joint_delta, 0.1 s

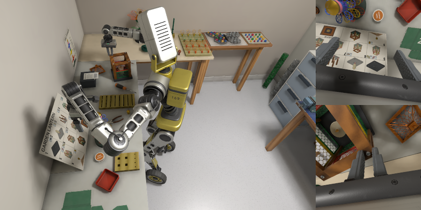R joints 89 41 -84 54 86 -94 85, 573 -353 986, 0 0 -100, 95 31 0, 16. L joints 146 80 -119 109 -72 112 -131, 335 397 1140, 0 0 -100, -33 94 0, 110. Torso joints 428. Base. Camera -142 843 1925, 15 -64 -76, -96 -29 5

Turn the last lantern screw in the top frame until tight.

R500500500500500499501484 B500500500
